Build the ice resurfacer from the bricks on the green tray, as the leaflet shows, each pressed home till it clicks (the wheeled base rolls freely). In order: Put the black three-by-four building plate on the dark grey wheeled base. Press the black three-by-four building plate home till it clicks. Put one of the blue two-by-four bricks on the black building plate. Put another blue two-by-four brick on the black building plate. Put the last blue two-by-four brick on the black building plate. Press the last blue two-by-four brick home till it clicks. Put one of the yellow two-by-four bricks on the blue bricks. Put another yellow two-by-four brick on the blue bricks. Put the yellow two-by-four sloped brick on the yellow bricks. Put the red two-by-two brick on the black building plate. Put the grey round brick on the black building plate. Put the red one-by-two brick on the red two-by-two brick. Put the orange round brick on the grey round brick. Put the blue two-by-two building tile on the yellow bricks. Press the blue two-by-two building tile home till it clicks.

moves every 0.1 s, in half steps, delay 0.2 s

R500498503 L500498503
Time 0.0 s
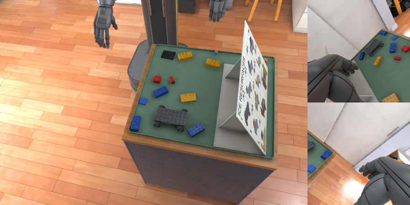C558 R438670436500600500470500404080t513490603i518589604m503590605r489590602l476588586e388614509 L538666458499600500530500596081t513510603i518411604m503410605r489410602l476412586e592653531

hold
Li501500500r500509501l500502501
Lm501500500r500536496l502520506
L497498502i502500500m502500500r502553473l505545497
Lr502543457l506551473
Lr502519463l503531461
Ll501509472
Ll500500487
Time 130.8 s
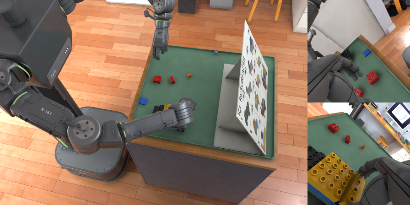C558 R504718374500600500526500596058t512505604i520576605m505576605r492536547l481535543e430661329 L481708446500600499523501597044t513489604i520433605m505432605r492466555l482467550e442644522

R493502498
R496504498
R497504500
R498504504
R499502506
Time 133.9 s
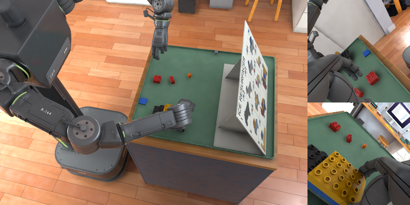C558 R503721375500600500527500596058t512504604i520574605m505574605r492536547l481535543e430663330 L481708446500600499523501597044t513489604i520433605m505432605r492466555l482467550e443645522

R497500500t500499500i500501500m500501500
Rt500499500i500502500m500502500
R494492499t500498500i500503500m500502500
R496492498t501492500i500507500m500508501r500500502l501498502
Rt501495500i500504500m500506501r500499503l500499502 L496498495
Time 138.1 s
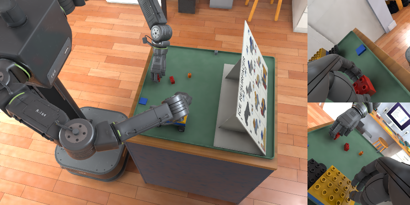C558 R500710375500600500526500596007t512529604i520549605m505550606r492533555l482533550e428656324 L477728429500600500524500597027t512481604i520442605m505441605r492467550l482467546e453651509

L497478500
Lr500499499l500499499
hold
hold
hold
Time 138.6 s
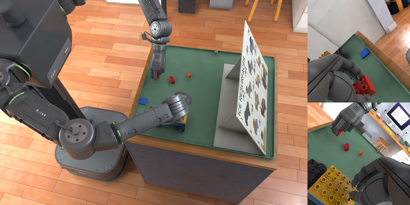C558 R500710375500600500526500596007t512529604i520549605m505550606r492533555l482533550e428656324 L477724429500600500524500597027t513481604i520442605m505441605r492466548l482466544e453649510

R499514498 L498484484r500499499l500499499
R499530498 L498466466
R499538498e503518510 L497450438e526470459
R497532500e503518510 L496442417e533464441
R497520500e505510509 L495440397t503482495r499499499e539464423
L495444384e544468407
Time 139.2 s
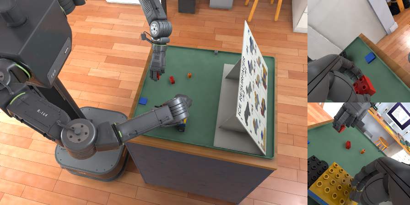C558 R500715375500600500526500597007t512529604i520549605m505550606r492533555l482533550e428659325 L477718422500600500524500597027t513481604i520442605m505441605r492465547l482465543e456645506

L495454374500502500500e542476398
L496466368e539482388
L496478366e534492382
Ri500502500m500502500 L497490367e527500379
Ri500502501 L496508376e519512385
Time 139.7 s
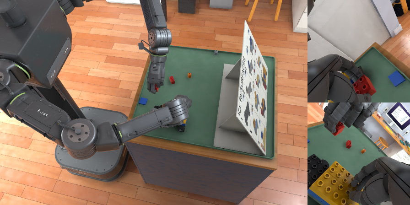C558 R500716376501600500526499596007t512529604i520549605m505549605r492533555l482533550e429659325 L476709397499600501525500597027t514481604i520442606m505442605r491464547l482465543e463640485

Rm501502501 L496528391
L496548427
L496560460
Ri501502501 L499558486
L500548497t501482495
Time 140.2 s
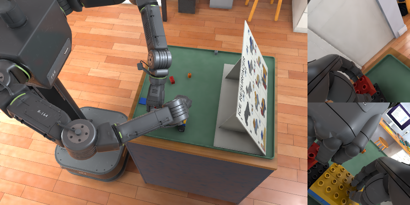C558 R500715375500600501526499596008t512529604i520549605m506550605r492533555l482533550e429659325 L475715378499600501525500597027t514481604i520442606m505442605r491464547l482465543e466645467

Rm499500500 L498530501
Ri500503501
hold
hold
Ri501504501
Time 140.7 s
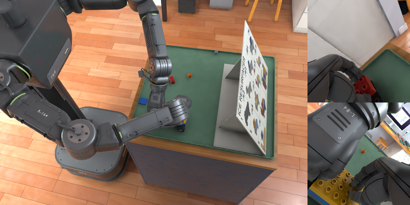C558 R500715376500600501526499596007t512529604i520549605m505550605r492533555l482533550e429659325 L475721377500600500525500597027t513481604i520442606m505442605r491464547l482465543e466649466

hold
hold
hold
Rm501500500
L501500502
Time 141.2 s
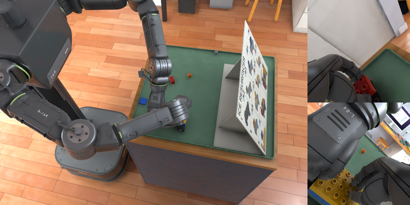C558 R500715375500600501526499596008t512529604i520549605m505550605r492533555l482533550e429659325 L475721377500600500525500597027t513481604i520442606m505442605r491464547l482465543e466649466

hold
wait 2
Ri500504501 L499502498500502500500
L499504498500504500500
Rm499500501 L499506498
L498506501
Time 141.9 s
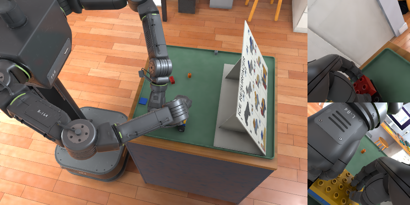C558 R500715375500600501526499596008t512529604i520549605m506550605r492533555l482533550e429659325 L476721378500600500525500597027t513481604i520442606m505442605r491464547l482465543e466650465

Ri501505501 L498506504
L501504507
L499502506
L498502501
Ri501504501
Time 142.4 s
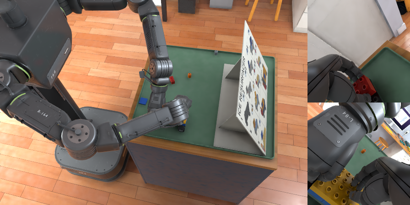C558 R500715375501600501526499596008t512529604i520550605m505549605r492533555l482533550e428659325 L476722378500600500526500597027t513480604i520441606m506441605r491464547l482465543e466651466

Rm500501500
Rm501502501
hold
hold
Ri501503502
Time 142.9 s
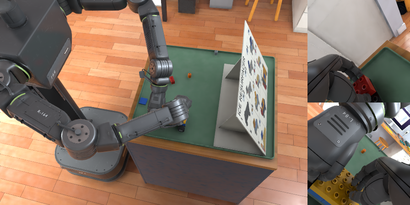C558 R500716375501600500526499596008t512529604i520550605m505549605r492533555l482533550e429659325 L476722378500600500526500597027t513480604i520441606m506441605r491464547l482465543e466651466

L500502500t502475492i498514496m499512496
Rm500503501 L500506500t502473491i498516495m499513495
L500510500t502472490m499514495e499504496
L498514501i498516495e499504496
L500518503
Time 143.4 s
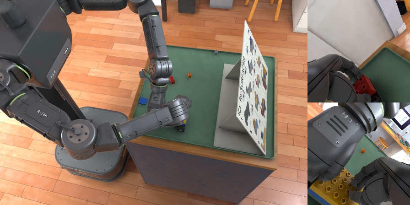C558 R500715375501600501526499596008t512529604i520549606m506550606r492533555l482533550e429659325 L476722378500600500526500597026t513480604i520442605m505442605r491464547l482465543e466651465

Rm500501500 L500520503
L501518502
Rm499500500
Ri501504501m500499500
hold
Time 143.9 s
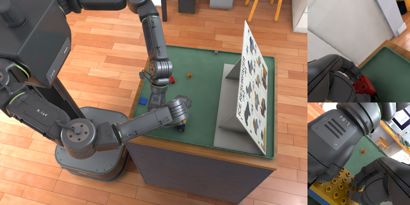C558 R500715375501600500526499596008t512529604i520549606m505551605r492533555l482533550e429659325 L475724378500600500526500597026t513480604i520442605m505442604r491464547l482465543e466651465

Rm500499500
Rm500499500
Ri501505500
L500512503t501485496i499508498m500507498
L498508501500500500500t501500500i500501500m500501500
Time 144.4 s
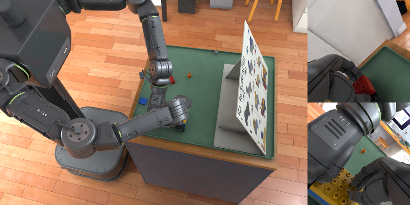C558 R500715376501600500526499596008t512529604i520549606m505550605r492533555l482533550e429659325 L476724378500600500526500597026t513481604i520442605m505442604r491464547l482465543e466651465

R499508498 L498504501t500501500i500499500m500499500
Lt500501500i500498500m500498500
Ri500504502 L498502501t500502500i500498500m500498500
L498500501t500503500i500497500m500497500
Ri500504502 L498498501t501506500i500496500m500496500r500501503l500501503
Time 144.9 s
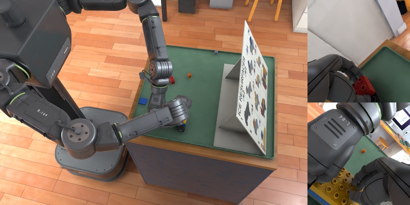C558 R500716376501600500526499597008t512529604i520550605m505549605r492533555l482533550e429659325 L476724377500600500526500597029t512482604i520440605m505440605r491464547l482465543e466651465

Lt502505501
Ri501503501 L498494501t502504501i500498500r500501506l501501505
Rm500501500 L500490500t500500501m500499501r500500503
L500478500r500500502l500500502
L500458500r500500502l500500501
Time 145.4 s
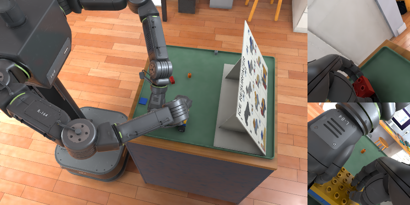C558 R500715375500600501526499596008t512529604i520550605m505549605r492533555l482533550e429659325 L475723378500600500526500597040t513488605i520436605m505436605r491466552l482467547e466650465

L498444517500492500500t500499500l500500501
L494442548500480500500e495430552
L503452582500466500500t500494500i500505500m500505500r500501502l501501502e489422577
L525466605500458500500t500492499i500503500m500504499r500501501l501501501
L547480618500452500500t500498500m500502500
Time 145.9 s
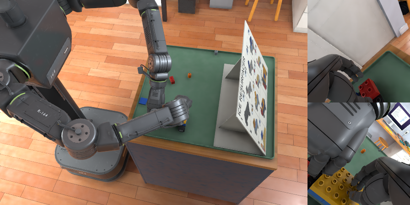C558 R500715375500600501526499596008t512529604i520550605m505550605r492533555l482533550e429659325 L475715381500600500520500598038t513486605i520436605m505436606r491465554l482467549e466641472

Ri500503501 L565488622501450502500t500495499i500502500m500503499
L575494621501450502500t501488497i499507499m500507498r500500498l500499499
L581498619501452502500t500497500i500502500m500501500r500500501l500499500
L584500617500452500500t500504501i500499500r500500501l500500501e470512582
L588502614500452500500e471520574
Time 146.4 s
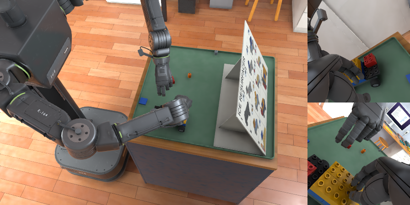C558 R500715376500600501526499596008t512529604i520550605m505550605r492533555l482533550e429659325 L487711404500600499487501599019t513474603i519443605m505443604r491466554l482467549e461634492

Rm500499500 L589504613502450499500e474520561
L591506612503450500500
L591508609503450500500e481524540
Ri501503502 L593510608502450499500e485528532
L594512607502450499500e490522520
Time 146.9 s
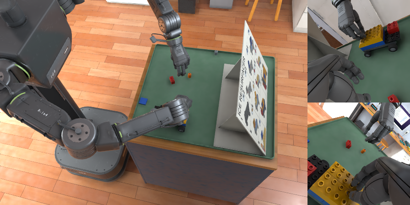C558 R500715376500600501526499596007t512529604i520549605m505549605r492533555l482533550e429659325 L505712427500600499455500589027t513481605i520441605m505441605r491466555l482467550e456638504

Rm500501500 L599516606502450499500
Ri501504501 L601518602502450499500
L602522598502450499500
L603526592502452499500
Ri501505501 L603532585502452499500
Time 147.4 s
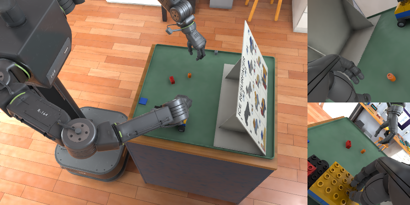C558 R500715376500600501526499596007t512529604i520549606m505550605r492533555l482533550e429659325 L525715448499600500427500569028t513481605i520441605m505441605r491466555l482467550e455643507

L596538570502456499500
L584540551502462499500
Ri501505501 L564540533500470497500
L542538515
L522530505500490497500
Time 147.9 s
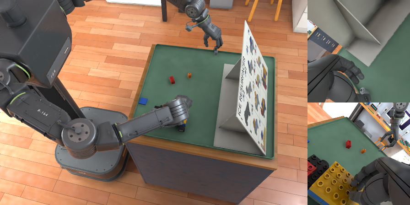C558 R500715376500600501526499596008t512529604i520549605m505550605r492533555l482533550e429659325 L544722463499600500410499544028t513481605i520441605m505441605r491466555l482467550e460652498

L509518498
hold
Ri500505501
hold
hold
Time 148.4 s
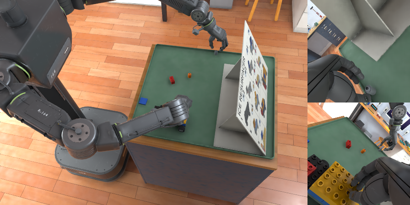C558 R500715376500600501526499596008t512529604i520549605m505550605r492533555l482533550e429659325 L549726465500600500408500538028t513481605i520441605m505441605r491466555l482467550e461656494

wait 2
L498498497
Rm500500501
Ri501505502
L498498497
hold
Ri502505501
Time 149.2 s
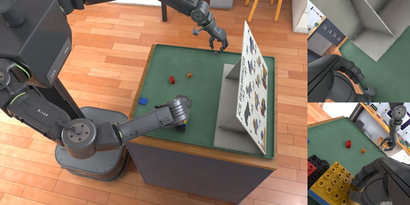C558 R500715376501600500526499596008t512529604i519549605m505549605r492533555l482533550e429659325 L549726465500600500408500538028t513481605i520441605m505441605r491466555l482467550e461655494

hold
hold
hold
L497512500
Ri501505502 L497524500t500496500i500502500m500502500e505514483
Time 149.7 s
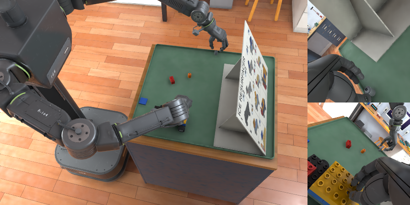C558 R500715376501600500526499596007t512529604i520550605m505549605r492533555l482533550e429659325 L549726464500600500408500538028t513481605i520441605m505441605r491466555l482467550e461655494

Rm500502501 L497532500t500494500i500504500m500505500
L497532500t500494500i500504500
L499522498t500495500i500504500m501505500
Ri500505501 L497514500t500495500i500504500m501505500
Lt500495500i500504500m500505500
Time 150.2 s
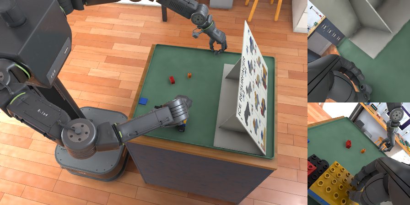C558 R500715375501600500526499596008t512529604i520550606m505549605r492533555l482533550e429659325 L549731465500600500408500538018t513475605i520444605m505445605r491466555l482467550e461658491

Lt499495500i500504500m500505500
Lt499500499i500505500m499500500
Li500505500
Lt500493498i500501499m500503499l500500499
Rm501502500 L499498498t501487497i499501499m500506498r500500498l500500498
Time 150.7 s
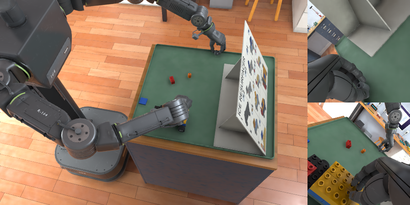C558 R500715375501600500526499596008t512529604i520550605m505549605r492533555l482533550e429659325 L549732465500600500408500538011t513473605i520450606m505449606r491466555l482467550e461659491

L499494498t502487497i499502499l501500498
L499490498i499504499r500500497l501499498
Rm500501501 L497482500t501491497m500506497l501499498
L497474500i499505498r500500498l501500498
Rm500500501 L497466500t500490497r500500498l500500498
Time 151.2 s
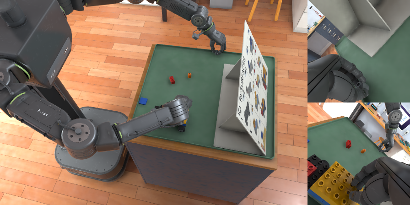C558 R500715376500600501526499596008t512529604i520550605m506551605r492533555l482533550e429659325 L549732465500600500408500538009t513470605i520449606m505449606r491466553l482467548e461658491

Ri501505502 L496462498r500500498l500500498
L498462497r500500498l500500498
Ri502505502 L498468497t501489497r500500498
L499478498r500499498l500499498
Rm499500500 Lm500506498
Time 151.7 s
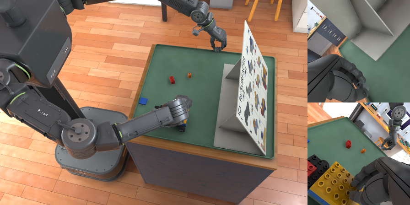C558 R500715376501600500526499596008t512529604i520549606m506550605r492533555l482533550e429659325 L549725465500600500408500538009t513471605i520449605m505450605r492467550l482467545e461654494

Ri501505501 Lt501488496i499505498r500499499
Lr500499499l500499499
Lm499507497
hold
L495496497500498500500t500488496i499506498r500499499
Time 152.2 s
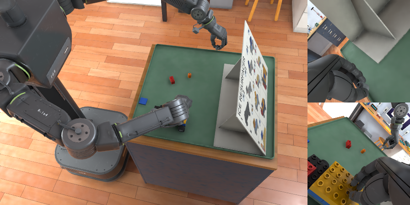C558 R500715376500600501526499596008t512529604i520549605m505550605r492533555l482533550e429659325 L549724465500600500408500538009t513471605i520449605m506449606r492465548l482465543e461653494

L481488482500492500500
Rm501500500 L463478463501486502500t500487496e497454515
Ri501506501 L439468436501478502500e490438520
L420462415502472499500e489448524
L406460401502466499500e490468520
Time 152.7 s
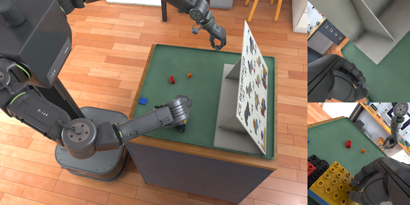C558 R500715376500600501526499596008t512529604i520549605m505550605r492533555l482533550e429659325 L546722461500600500406500534009t513470605i519449605m505449605r492464547l482465543e460647497

Ri500505501 L403460393500464497500e495482509
L400464390500462497500e503482490
L399468388500462497500
Ri501505502 L398472387499462498500
Rm499501501 L395478387500462500500e525486432
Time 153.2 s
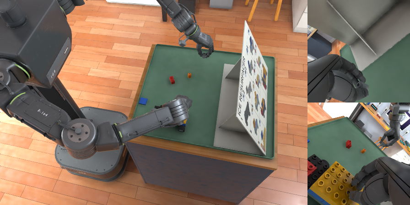C558 R500716376500600500526499596008t512529604i520550605m506549605r492533555l482533550e429659325 L527715442500600501401500512009t513470605i519449605m505449605r492464547l482465543e459641498

L395484387500462500500e527478412
L394488385500464500500e527468392
L394492385501464502500e522458370
L392494386501464502500e512444350
L394498388503462500500e498438333
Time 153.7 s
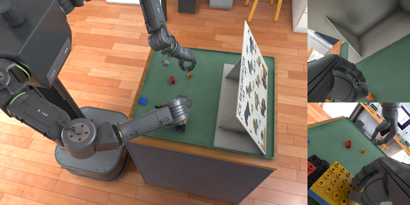C558 R500715376500600500526499596008t512529604i520550605m505549605r492533555l482533550e429659325 L506711420501600500401501486009t513470605i519449605m505449605r492464547l482465543e464636481

L395502389503462500500e481440324
Rm501501501 L397508392503462500500e471462327
Ri501504502 L404516398500464500500e468490350
L422532417500470500500
L443544441500478500500
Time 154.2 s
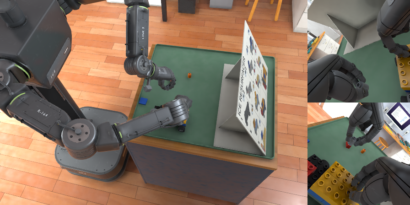C558 R500715375501600501526499596008t512529604i520550606m505550605r492533555l482533550e429659325 L485711397500600502408501461009t513470605i519449605m505449605r492464547l482465543e461626448

L467548468
Ri500503500 L485542484
L495530497
Rm500501500 L497516500
Rm500501500
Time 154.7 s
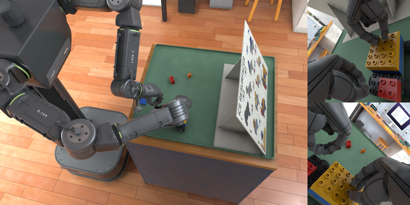C558 R500715375501600501526499596008t512529604i520550606m506550606r492533555l482533550e429659325 L476719388500600502413501450009t513470605i519449605m505449605r492464547l482465543e458633437

hold
hold
hold
hold
Ri501502501 L501500504
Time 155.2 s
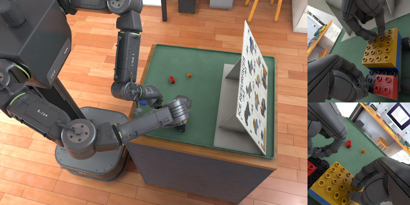C558 R500715375501600501526499596008t512529604i520550605m506550605r492533555l482533550e429659325 L476721388500600502413501450009t513470605i519449605m505449605r492464547l482465543e458634436

hold
hold
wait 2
L500502500
Ri500502500
Rm499500500 L502504499501500502500
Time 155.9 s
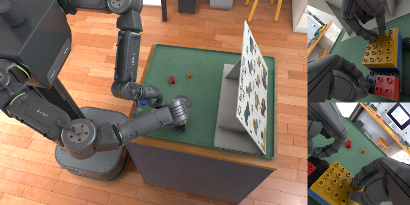C558 R500715375500600501526499596008t512529604i520550606m506550605r492533555l482533550e429659325 L476721388500600502413501450009t513470605i519449605m505449605r492464547l482465543e459634437

L502506499
hold
L498506501
Rm501500500 L498506501
L498508501
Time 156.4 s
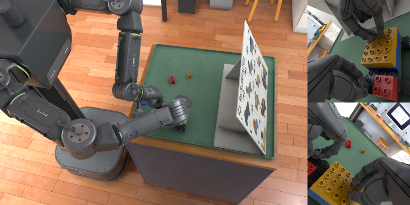C558 R500716375501600501526499596008t512529604i520550605m505550605r492533555l482533550e429659325 L476722388500600502413501450009t513470605i519449605m505449605r492464547l482465543e459635436

Ri501501501m501500501 L500512500
L500514500
L500518500
L500516500t501488496m500508497
Ri500501501
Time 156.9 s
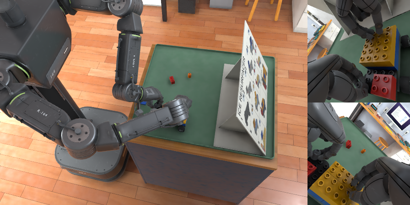C558 R500715376501600501526499596008t512529604i520550605m506549605r492533555l482533550e429659325 L476724387500600502413501450008t512470605i519450605m505449605r492464547l482465543e459636436

Rm500501500
hold
Rm499501500
hold
R500500500500500500500 L500500500500500500500
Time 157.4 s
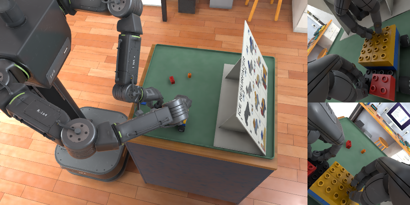C558 R500715376501600501526499596008t512529604i520549606m506550605r492533555l482533550e429659325 L476724387500600502413501450008t512471605i519450604m505450605r492464547l482465543e459636436

hold
Ri500502500
hold
hold
hold
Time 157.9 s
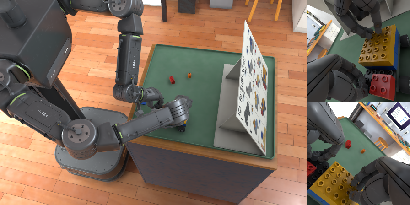C558 R500715375500600501526499596008t512529604i520550605m505550605r492533555l482533550e429659325 L476724387500600502413501450008t512470605i519450605m505449605r492464547l482465543e459636436

Rm501500500
L498502501
Lt501492498i500503499m500505498
L497500502t500499500i500501500m500501500
Lt500501500i500499500m500499500
L498498501t500501500i500498500m500498500
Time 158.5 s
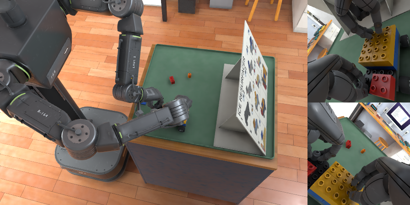C558 R500715375501600501526499596008t512529604i520550605m506550605r492533555l482533550e429659325 L476723387500600502413501450009t512471605i520449605m505449606r492464547l482465543e459636436

Ri501500500 Lt500502500i500498500m500498500
Ri500499500 L498496501t500503500i500497500m500498500
Rm499500500 L498494501t500506499i500495500m500495499r500500501l500501502
L498492501i500496500m500496499r500501503l500501503
L495484504i500499501m500498500r500503504l501502505
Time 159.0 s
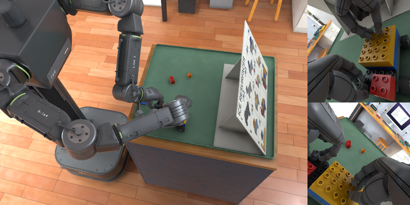C558 R500715375500600501526499596008t512529604i520550606m506550605r492533555l482533550e429659325 L476723387500600502413501450017t512475605i520445605m505445605r492464547l482465543e459636436

L487470506500502500500r500501505l500500503e495470504
L473456521500504500500t501503500i500498500m500497500l500500503e496452514
L461448551500508500500r500501503e497430538
L464450587498512501500m500498500r500500502e496414559
L486462618498516501500r500500502l501501502e501420588
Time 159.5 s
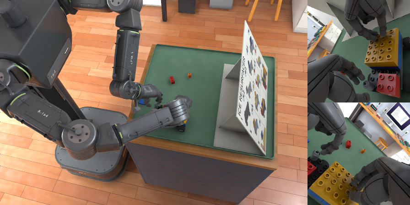C558 R500715375500600501526499596008t512529604i520550606m505550605r492533555l482533550e429659325 L473717390500600502412501452026t513480604i520442605m505441605r492466553l482466548e458629438

L515480636498516501500i500499500e506442607
L542500637498516501500e511466621
L563518631498516501500
L578536615498516501500e518528623
L583548592500516500500e521562621
